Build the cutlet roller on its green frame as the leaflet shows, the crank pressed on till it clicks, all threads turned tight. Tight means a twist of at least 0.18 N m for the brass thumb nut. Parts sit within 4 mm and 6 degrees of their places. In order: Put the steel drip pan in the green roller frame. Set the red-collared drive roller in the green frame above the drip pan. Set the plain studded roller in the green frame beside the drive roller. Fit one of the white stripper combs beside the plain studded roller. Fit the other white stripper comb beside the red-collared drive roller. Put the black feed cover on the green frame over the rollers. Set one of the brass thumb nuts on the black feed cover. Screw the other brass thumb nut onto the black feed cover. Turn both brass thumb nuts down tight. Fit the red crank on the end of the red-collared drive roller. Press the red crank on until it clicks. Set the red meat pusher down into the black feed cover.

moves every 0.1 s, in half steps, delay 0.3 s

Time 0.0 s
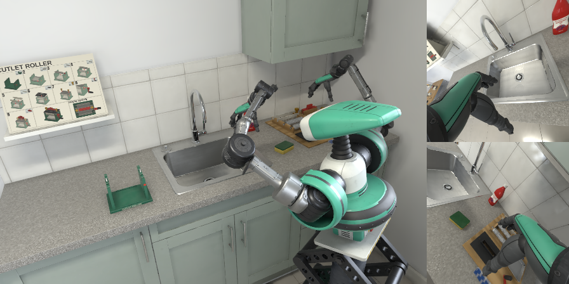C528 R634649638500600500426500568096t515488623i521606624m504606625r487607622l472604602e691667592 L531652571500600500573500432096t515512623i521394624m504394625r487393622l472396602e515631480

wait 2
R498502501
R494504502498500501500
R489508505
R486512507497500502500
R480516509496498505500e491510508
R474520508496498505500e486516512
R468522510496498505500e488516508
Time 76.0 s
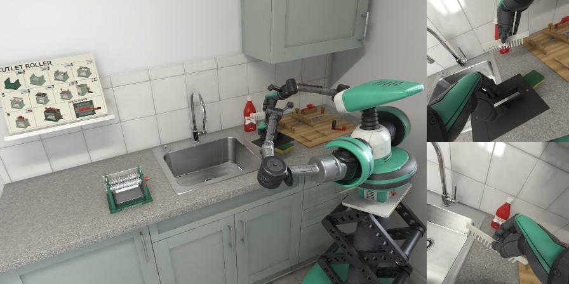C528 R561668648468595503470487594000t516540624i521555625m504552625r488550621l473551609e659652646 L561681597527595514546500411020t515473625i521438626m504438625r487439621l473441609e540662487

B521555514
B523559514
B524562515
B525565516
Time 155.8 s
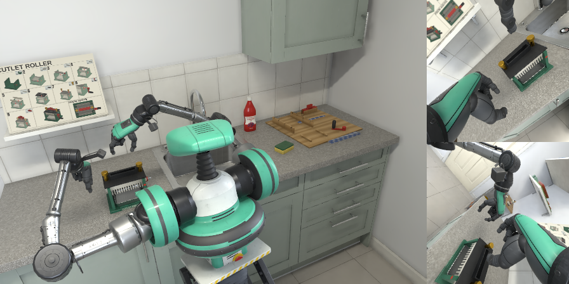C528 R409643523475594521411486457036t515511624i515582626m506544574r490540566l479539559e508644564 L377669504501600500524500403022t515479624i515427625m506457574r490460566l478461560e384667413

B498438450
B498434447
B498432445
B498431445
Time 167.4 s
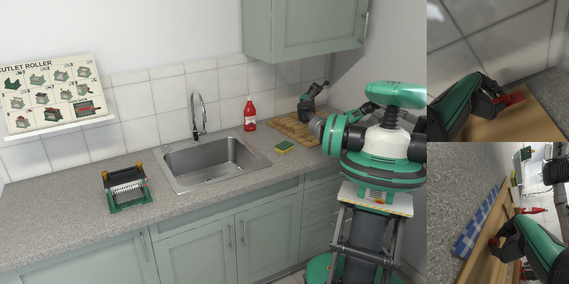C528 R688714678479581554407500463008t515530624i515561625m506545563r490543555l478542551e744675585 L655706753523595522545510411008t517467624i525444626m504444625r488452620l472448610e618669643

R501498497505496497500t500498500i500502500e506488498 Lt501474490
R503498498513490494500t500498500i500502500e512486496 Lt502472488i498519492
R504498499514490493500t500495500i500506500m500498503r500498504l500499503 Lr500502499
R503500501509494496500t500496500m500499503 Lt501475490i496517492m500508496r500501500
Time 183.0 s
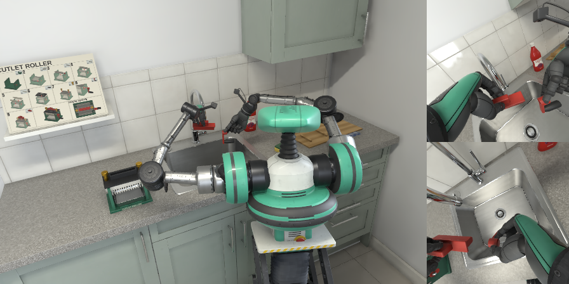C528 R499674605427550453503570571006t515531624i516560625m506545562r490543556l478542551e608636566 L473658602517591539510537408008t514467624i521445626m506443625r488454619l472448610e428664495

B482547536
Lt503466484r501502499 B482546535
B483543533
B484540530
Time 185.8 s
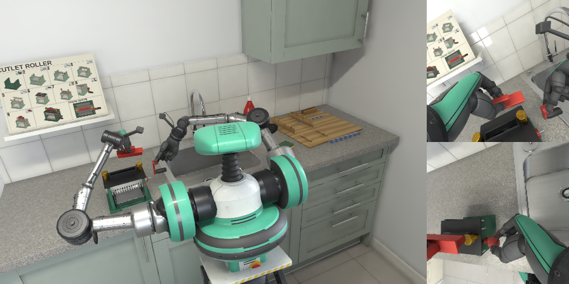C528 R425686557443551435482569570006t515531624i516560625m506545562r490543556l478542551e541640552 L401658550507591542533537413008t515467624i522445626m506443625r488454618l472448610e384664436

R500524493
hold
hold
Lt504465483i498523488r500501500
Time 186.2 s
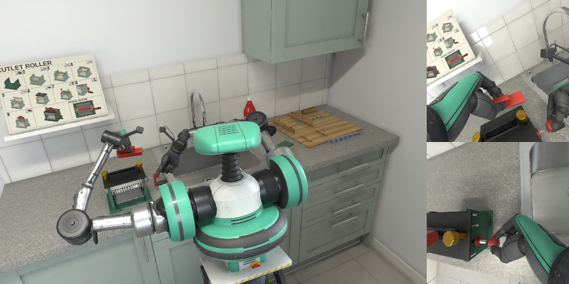C528 R425697554446552434478567571006t515531624i516560625m506545562r490543556l478542551e540643553 L401658550507591542533538413008t515467624i522445626m506443625r488454618l472448610e384664436

hold
Rt506539481i508464480
R497498499t506539480i508463479
R493496497500502500500
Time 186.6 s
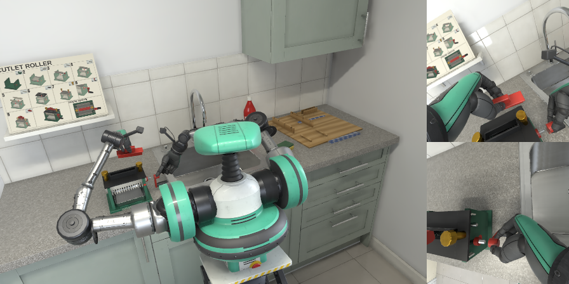C528 R425697554446552434478567571006t515531624i516560625m506545562r490543556l478542551e540643553 L401658550507591542533538413008t515467624i521445626m506443625r488455619l472448610e384664436

R489496495501504502500
R489498495
R489500495
R489500495
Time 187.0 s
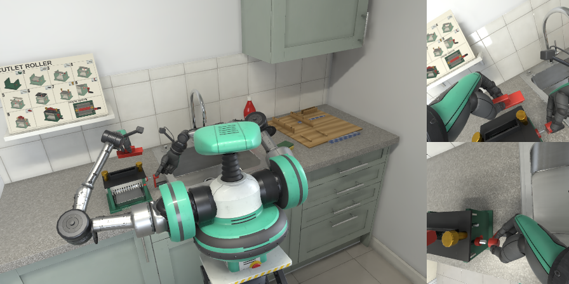C528 R424697554445552435479567571006t515531624i516560625m506545562r490543556l478542551e539643552 L401658550507591542533537413008t515467624i521445626m506443625r488455619l472448610e384664436

R489498495
R489498495
R489498495
R488500494
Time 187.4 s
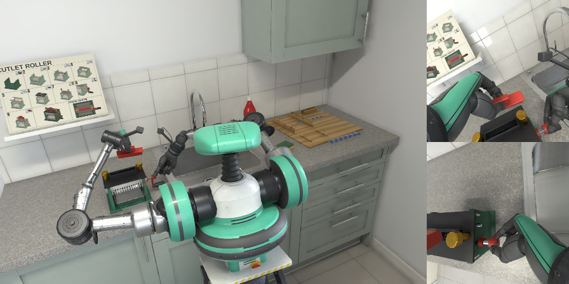C528 R421697553444552435479567572006t515531624i516560625m506545562r490543556l478542551e537643552 L401658550507591542533537413008t515467624i521445626m506443625r488455619l472448610e384664436

R489500495
R489498495
R492498496
R492498496
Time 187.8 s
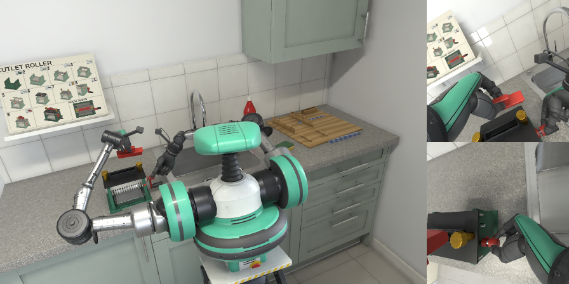C528 R419697552444552435479567572006t515531624i516560625m506545562r490543556l478542551e535644551 L401658550507591542533538413008t515467624i521445626m506443625r488455619l472448610e384664436

R489498495
R488500494
R484500491500500500500
R482500491
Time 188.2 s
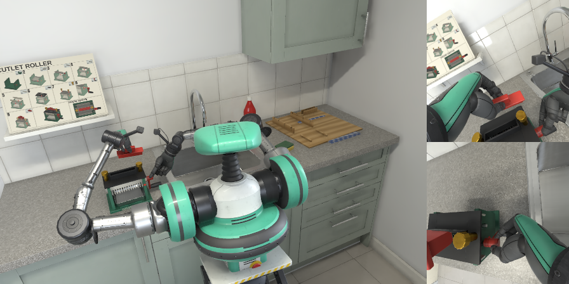C528 R418697552444552435479567572006t515531624i516560625m506545562r490543556l478542551e534644550 L402658550507591542533538413008t515467624i521445626m506443625r488455619l472448610e384664436

R479500488 Lt505466484i499523489m499513493
R476500487
R475502485t507538481i508462477
R499502496
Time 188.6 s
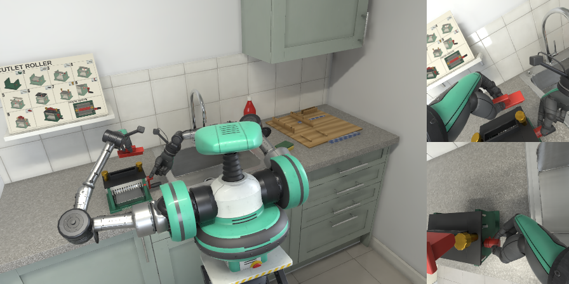C528 R417697552444553436480567572006t513532624i516560625m506545562r490543556l478542551e533644550 L402658550507591542533538413008t516467624i521444626m505444625r488455618l472448610e384664436

Lm501511494r500498501
R497504495
Ri507465479
hold
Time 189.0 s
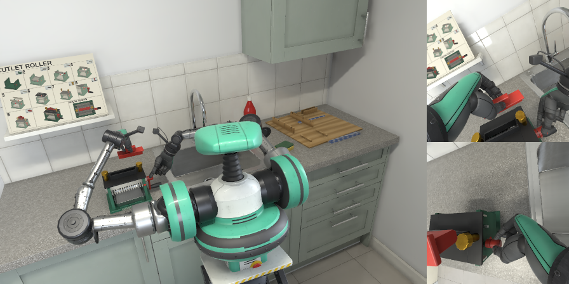C528 R417697552444552436480567572004t510532623i517557624m506545562r490543556l478542551e533644550 L401658550507591542533537413007t517467624i520444626m504444625r489457618l472448610e384664436

hold
R499500498500500500500 Lt502466484i500524488r500497502
hold
hold
hold
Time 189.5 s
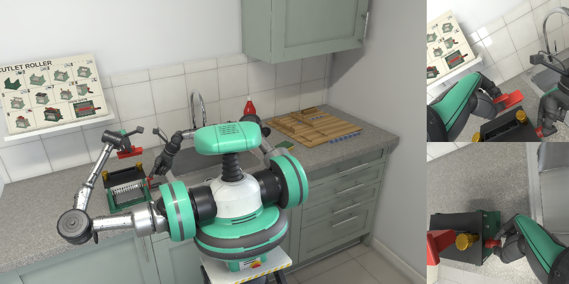C528 R417696552444552436480567572004t510532623i516557624m506545562r490543556l478542551e533644550 L401658550507591542533537413007t517467624i520444626m504444625r489456618l472448610e384664436

R501502497t506525491i504477490 L490510485490502492500
R501504494500498500500t501504499i501496499 L480522470480504485500
Rt500499500i500501500 L471528462475504481500
Rt500499500 L471528462475504481500
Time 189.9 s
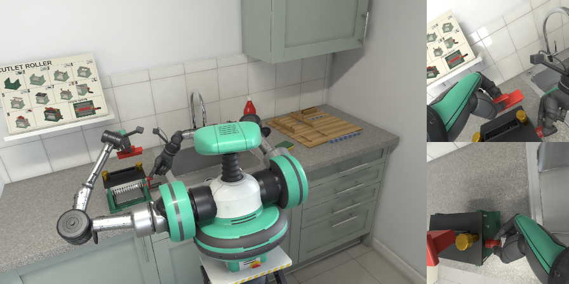C528 R417696552444552436480567572004t510532623i516557624m506545562r490543556l478542551e533644550 L401658550508591541533537413007t517467624i520444626m504444625r489456618l472448610e384665435

R501502497t500499499i500501499 L471528462476504483500
Rt500499500i500502500 L474530462477504484500
Rt501494500i499508500m500499503r500499502l500499502 L485538474485504489500
Rt503493501i498511501m500499504r500499504l500499503 L496546491
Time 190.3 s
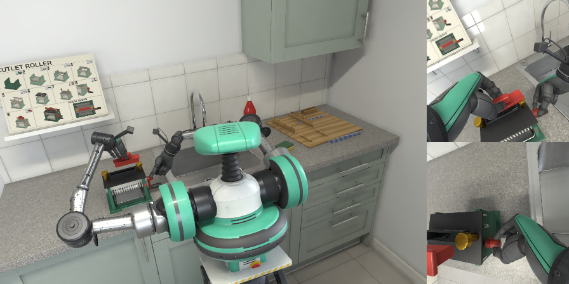C528 R417697552444552436479567572009t510529624i516560625m506545562r490543556l478542551e533644550 L395665540522595522534514407007t517466624i520444626m504444625r489456618l472448610e385665433

Rt504494500i498510500m500499508r500497505l501498506 L500542500t501466484r499496502
R504498502t503498500i499504500r500499506l500499504 L500532500
R515498507t502501500l500500503 L500522500
R527500511m500501503r500500504l500500502 L502516499
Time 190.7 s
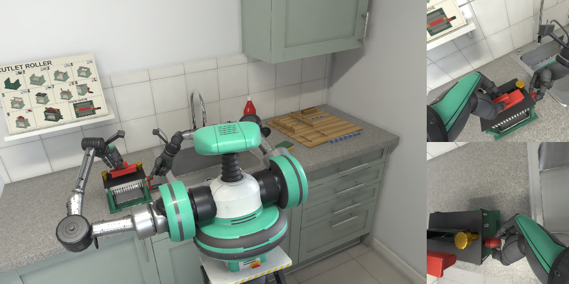C528 R417697551445553435479567572018t512523624i515569625m506544565r490542559l478541553e533644550 L393673537528595515533506406007t517466624i520444626m504444625r489456618l472448610e386666429

R535502508i500499500m500500502 L502510499
R533504502m500500502r500500502 L500508500
R520504498m500500502l500500501 L500508500
Rm500500502
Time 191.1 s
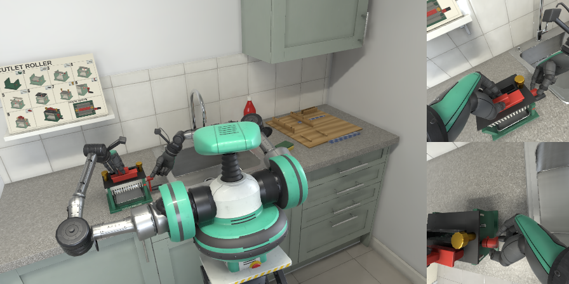C528 R421697553444553436479566572020t515523624i515572625m506544571r490540564l478540557e538644552 L393677537528595516533506406008t516466624i520444626m504444625r489456618l472448610e387666427

hold
Rl501499501
Lt500466484
hold
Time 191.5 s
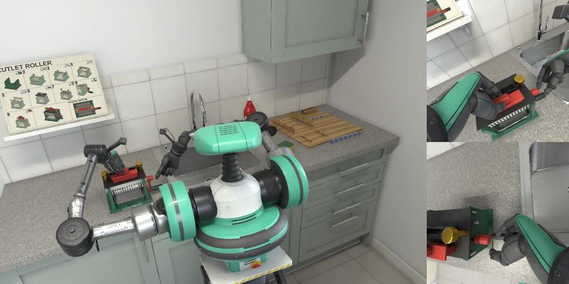C528 R425698553444553436479566572019t515523624i515571625m506543574r490540566l478540559e540643553 L393677537527595516533507406007t516467624i520444626m504444625r489456618l472448610e387666427

R498500501
R497500502
hold
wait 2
R499500503t500504500i500496500 L500508500t500464482i499525487
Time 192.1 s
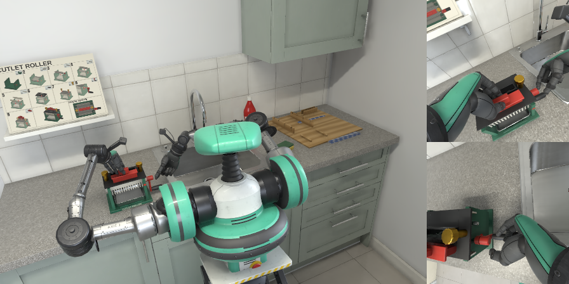C528 R424698553445553435479566572019t515523624i515571625m506543574r490540566l479539559e540643553 L393677537527595516533507406007t516466624i520444626m504444625r489456618l472448610e387666427

R499498506 L500510500
R499496506i500496500 L500512500
Rt500503500i500496500 L500514500
Rt500503500i500496500 Lr500499501
Rt500503500i500496500
Rt500503500i500496500
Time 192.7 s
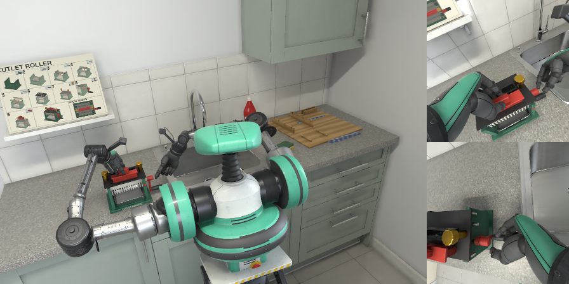C528 R424697554445553435479566572013t515527624i515568625m506543574r490540566l479539559e540644553 L393678537527595517533507406007t516466624i522444626m504444624r488454619l472448610e387666427

Rt500503500i500496500
Rt500503500i500495500
Rt500503500i501495500
R496500501t500503500i501495500
